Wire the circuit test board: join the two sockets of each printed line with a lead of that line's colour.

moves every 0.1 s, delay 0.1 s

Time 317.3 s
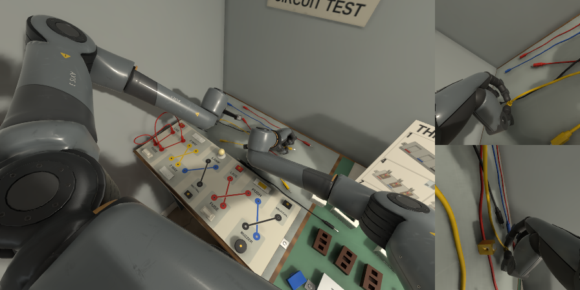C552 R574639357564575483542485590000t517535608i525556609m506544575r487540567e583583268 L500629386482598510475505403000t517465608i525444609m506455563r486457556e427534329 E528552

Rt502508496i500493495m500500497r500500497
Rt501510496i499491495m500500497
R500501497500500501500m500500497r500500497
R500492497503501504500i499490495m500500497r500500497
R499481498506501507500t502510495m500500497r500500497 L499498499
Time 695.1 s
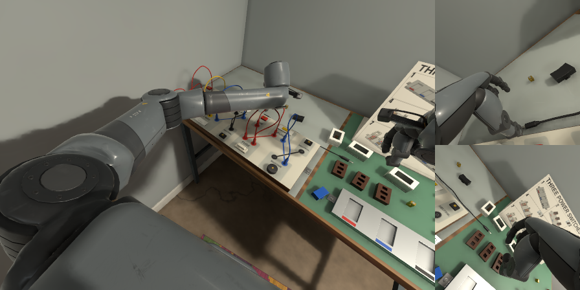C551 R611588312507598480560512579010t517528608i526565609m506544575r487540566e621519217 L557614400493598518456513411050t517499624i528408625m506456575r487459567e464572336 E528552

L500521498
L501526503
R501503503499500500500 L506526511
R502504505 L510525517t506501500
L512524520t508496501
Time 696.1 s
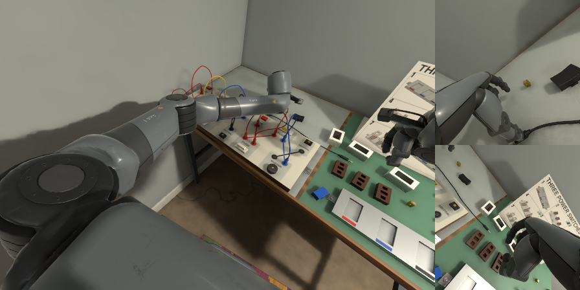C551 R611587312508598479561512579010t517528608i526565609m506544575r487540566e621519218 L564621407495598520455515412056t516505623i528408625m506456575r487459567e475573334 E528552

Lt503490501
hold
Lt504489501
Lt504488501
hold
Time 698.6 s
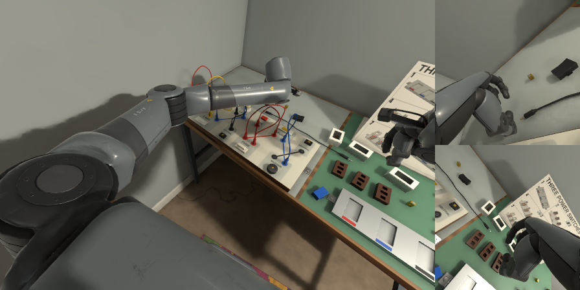C551 R611587312507598479561512579010t517528608i526565609m506544575r487540566e621519217 L557613403487598513451505413014t517476608i526435609m506456575r487459567e469568336 E528552

L500496500t500500501i500500501
L499485500498499500500t500507509i501492509
L500483503498497500500t500519515i502478515
L502494508499495501500t500522513i502478512
L503505509500495501500
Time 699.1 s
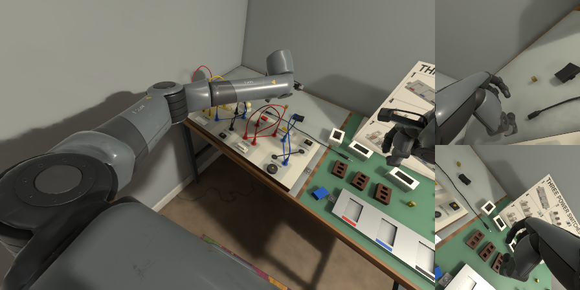C551 R611587312507598479561512579010t517528608i526565609m506544575r487540566e621519217 L557609404487598511453504412026t517483617i526426619m506456575r487459567e470566337 E528552

L502505506500497501500i501492502
hold
Lt500501500
hold
L501506498502499499500
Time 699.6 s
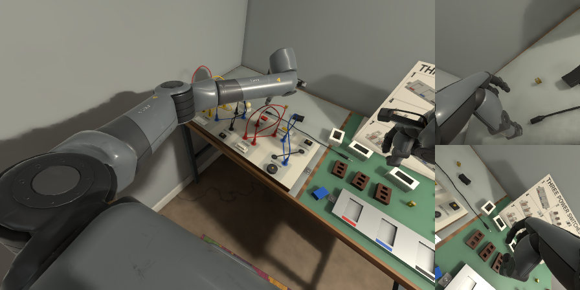C551 R611588312507598479560512579010t517528608i526565609m506544575r487540566e621519217 L558609406485598510457503410050t517498624i528408625m506456575r487459567e474565336 E528552

L503514496505498496500
L504520495507497494500
L503523495507497493500
L502523496506498494500
L501521498
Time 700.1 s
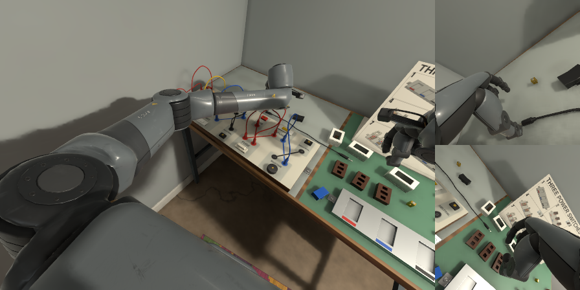C551 R611588312507598479560512579010t517528608i526565609m506544575r487540566e621519217 L559617405492598519462514409050t517499624i528408625m506456575r487459567e471572335 E528552

L502515501
L504508505e507497500
L506502507
L505501507
L504501506
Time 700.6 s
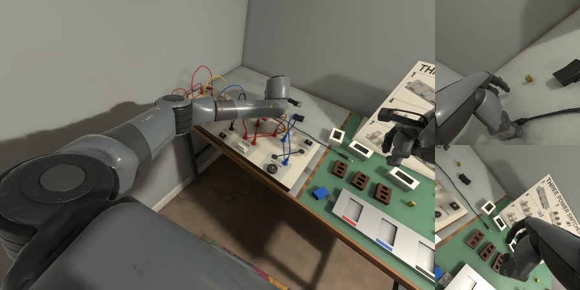C551 R611587312507598479561512579010t517528608i526565609m506544575r487540566e621519217 L561622406494598521463517409051t516500623i528408625m506456575r487459567e473574334 E528552

L503501505
L502501503
hold
hold
hold
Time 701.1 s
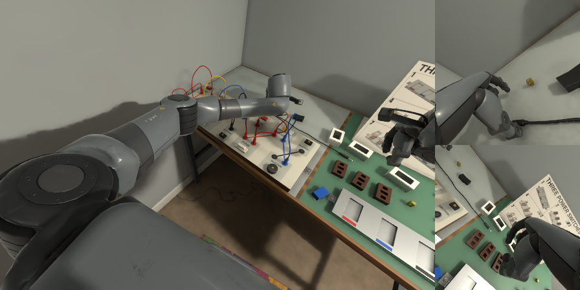C551 R611587312507598479561512579010t517528608i526565609m506544575r487540566e621519217 L562622408494598521462517409051t516500624i528408625m506456575r487459567e476573333 E528552

hold
hold
L500491500499500500500t501499500i500501500
L498480499498501501500t501495497i500506494
L492472495496502503500t500490490i499511487
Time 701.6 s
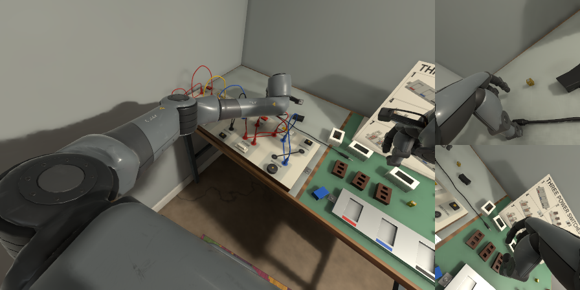C551 R611587312507598479560512579010t517528608i526565609m506544575r487540566e620519217 L562621408494598521463517409050t517499624i528408625m506456575r487459567e475572333 E528552

L486473491494503505500t500487485i499512485
L485489491494503506500t500490487i499510490
L488506493495502506500t500491493i499510496
L494509496t500490498i499510499
Lt500489500i500505500
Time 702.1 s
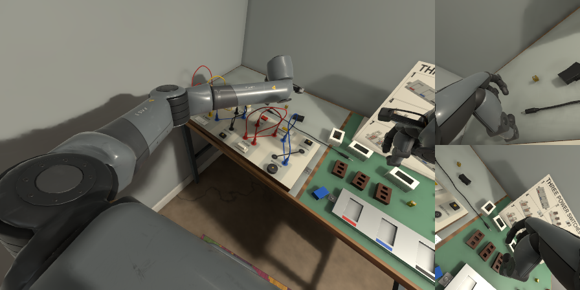C551 R611587312507598479560512579010t517528608i526565609m506544575r487540566e621519217 L556613404487598512458506410025t517483608i526427609m506456575r487460567e471568336 E528552

L500502500i500505500
Lt500504499i500501499
Lt500502499i499505498m500500498r500500498
Lt500501500i500502500m500500501r500501500
Lt500498500i500501501m500500501r500500501
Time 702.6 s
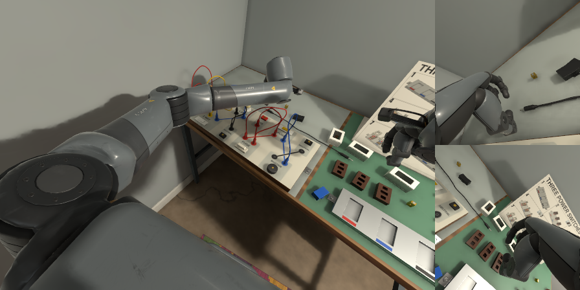C551 R611587312507598479560512579010t517528608i526565609m506544575r487540566e621519217 L556613404486598512458505410015t517476607i526435608m506456574r487459566e470568336 E528552

Lt500497500i500499501r500500501
L502505498498502499500t500496499i500504499m500500499r500500499
L505514495496506497500t500499500i500500501m500499500r500500499
L507523494495509494500t500496499i500503499m500500499e493507499
L507528495494510493500t500500501i500498501m500500501r500500501e494507499
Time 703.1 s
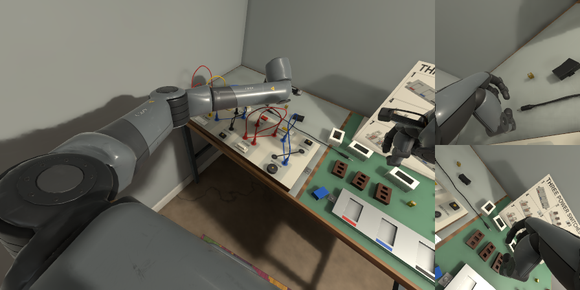C551 R611587312507598479560512579010t517528608i526565609m506544575r487540566e620519217 L557616403488599509454503411009t517472607i525438608m506456574r487460566e470570336 E528552

L504525497495508495500i500498500
L502519498
L501513499500501499500
L500510499
L500507500
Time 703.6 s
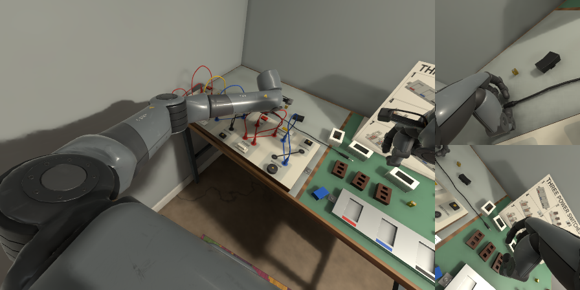C551 R611587312507598479560512579010t517528608i526565609m506544575r487540566e621519217 L559628401496600504444501417010t517472608i526435609m506456575r487460567e469574334 E528552

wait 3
L500504500
L500505500
hold
hold
L500503501t500497500i500502500
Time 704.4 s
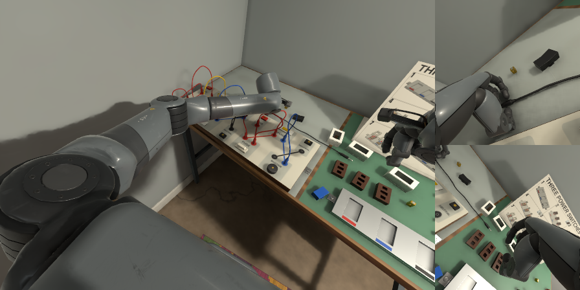C551 R611587312507598479561512579010t517528608i526565609m506544575r487540566e621519217 L560629401497600504444501417010t517472607i526435609m506456575r487460567e469574334 E528552

L500502502t500495500i500505500
hold
Li500505500
Li500504500
Li500504500
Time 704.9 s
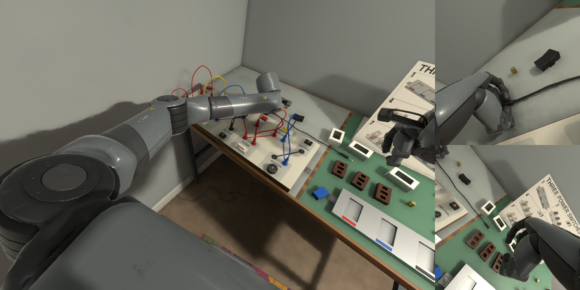C551 R611587312507598479560512579010t517528608i526565609m506544575r487540566e621519217 L560629401496600504444501417002t517467607i525441609m506456575r487460567e469574334 E528552

Lt500498500i500504500
Lt500501500i500500501
Lt501496498i500504497m500500498r500500499
Lt501490495i499509494m500500497r500500497
Lt502486493i499512492m500500497
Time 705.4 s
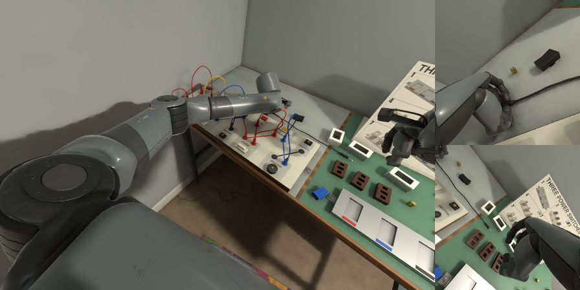C551 R611587312507598479560512579010t517528608i526565609m506544575r487540566e621519217 L559629401496600504444501417000t517466607i525444608m506456574r487460566e469574334 E528552

Lt502487494m500500497r500500497
Li499512493m500500497r500500497
Li499513493m500500497r500500497
L501499500m500500497r500500497
L504490496500500501500t504488495m500500497r500500497
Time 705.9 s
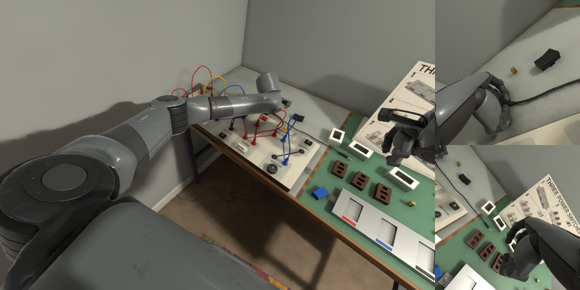C551 R611587312507598479560512579010t517528608i526565609m506544575r487540566e621519217 L560629401496600504444501417000t516464606i525445608m506456569r487460561e469574334 E528552

L508477491501500502500
L512465487502499502500m500500497r500499498
L514457484503499502500
L515454484503499503500
L515454485503498503500i499513491m500499498r500499499e512477503
